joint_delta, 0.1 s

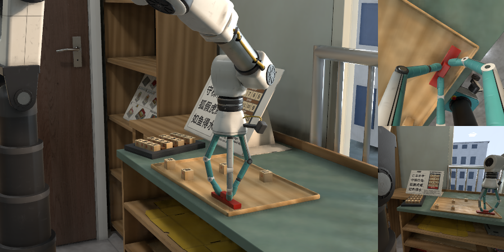R joints 86 77 -119 101 -99 57 32, 384 -418 809, 0 -1 -100, -100 9 0, 24, tips 0 -5 199, 20 12 200, -24 13 199. Torso joints 435. Base. Camera -399 -1488 1267, 52 83 -22, 85 -53 0

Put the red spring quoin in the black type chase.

R500500500500500500500483t500502499i493496498m506497499 B500500500
